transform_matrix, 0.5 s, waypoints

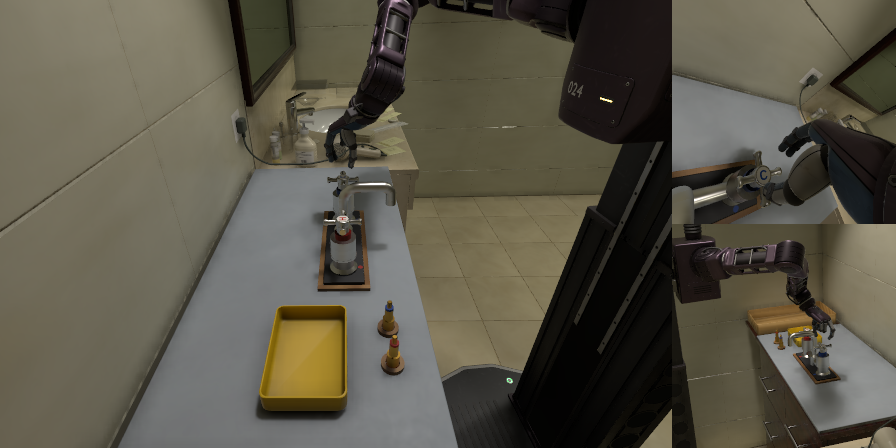R 439 -274 1004, -1 0 -100, 63 -77 -1, 43, tips 13 14 104, 19 69 106, 5 70 105, -9 34 55, -18 33 49. Base. Camera 503 477 1321, -5 -84 -54, -100 8 -3
matrix: 0.773 0.634 -0.008 0.439 0.634 -0.773 0.003 -0.274 -0.004 -0.007 -1.000 1.004; gripper: 0.043; thumb: 0.013 0.014 0.104; index: 0.019 0.069 0.106; middle: 0.005 0.070 0.105; ring: -0.009 0.034 0.055; little: -0.018 0.033 0.049
base: 0.000 0.000 0.000

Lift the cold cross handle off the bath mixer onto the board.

matrix: 0.773 0.634 -0.001 0.438 0.634 -0.773 -0.001 -0.274 -0.002 0.000 -1.000 0.994; gripper: 0.050; thumb: 0.012 0.008 0.104; index: 0.020 0.071 0.106; ring: -0.009 0.034 0.056; little: -0.018 0.033 0.050
